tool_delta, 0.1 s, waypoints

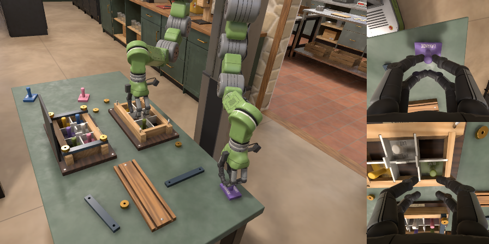R -140 580 928, 0 100 0, 55 0 -83, 35, tips 19 -26 146, 18 25 146, -18 25 146, -18 -25 146. L 211 633 619, 0 100 0, 38 0 -93, 11, tips 19 14 145, 18 -13 145, -18 -5 143, -18 5 143. Base. Camera 697, 5 55 83, 100 -9 0

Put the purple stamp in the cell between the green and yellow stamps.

R484454488500501498501i500500500m500500500r500500500 L494496488500500501489t500486494i500522490m500516492r500484492 B500500500
